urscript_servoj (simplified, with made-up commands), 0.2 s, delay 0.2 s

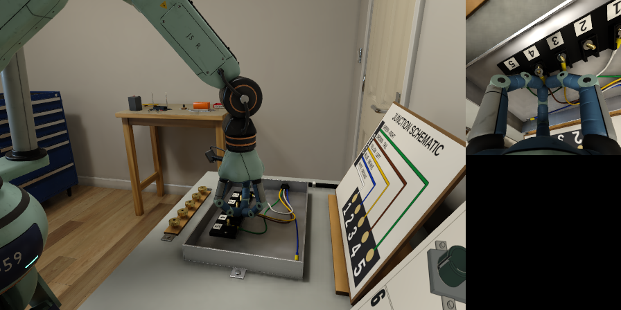R joints -21 39 95 -4 39 -9, 486 197 24, 1 0 -100, 83 55 1, 4, tips 0 -9 132, 10 6 132, -8 3 132. Torso joints 290. Base. Camera 622 -348 343, -26 91 -31, 96 26 -3
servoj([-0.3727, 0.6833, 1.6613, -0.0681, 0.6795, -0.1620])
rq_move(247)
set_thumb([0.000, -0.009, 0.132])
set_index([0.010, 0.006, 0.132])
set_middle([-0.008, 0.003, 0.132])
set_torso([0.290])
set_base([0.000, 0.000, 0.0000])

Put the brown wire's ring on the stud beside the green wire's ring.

servoj([-0.3744, 0.6930, 1.6572, -0.0686, 0.6744, -0.1829])
rq_move(255)
set_thumb([0.000, -0.008, 0.131])
set_index([0.006, 0.003, 0.130])
set_middle([-0.005, 0.003, 0.130])
